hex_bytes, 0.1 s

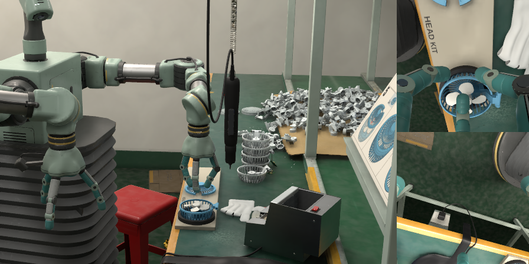R -295 614 1378, 0 100 0, 23 0 97, 142, tips 0 -82 147, 71 41 147, -71 41 147. L 7 700 1746, 0 100 0, 94 0 35, 35, tips 0 26 147, 23 -13 146, -22 -13 146. Base. Camera 786, 0 30 95, 100 -1 0

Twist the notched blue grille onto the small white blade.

80080080080080080000080080080080080080080080080086D8128048007FE9A5BFD800800800800800800800800800800800800
